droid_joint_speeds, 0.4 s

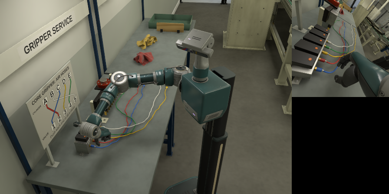R joints 90 23 -112 66 -83 106 6, 563 -193 97, 6 -8 -99, -79 -61 0, 28, tips 15 25 124, 24 69 125, 6 69 125, -10 40 66, -21 40 59. Torso joints 761. Base. Camera 722 897 1164, -31 -75 -58, -91 41 -4

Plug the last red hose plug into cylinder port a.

[0.07, 0.09, 0.10, 0.68, 0.18, 0.04, 0.62, 0.71, 0.000, 0.000, 0.000, 0.000, 0.000, 0.000, 0.000, 0.000, 0.000, 0.000, 0.000, 0.000, 0.000, 0.000, 0.000, 0.001, 0.000, 0.000, 0.000]
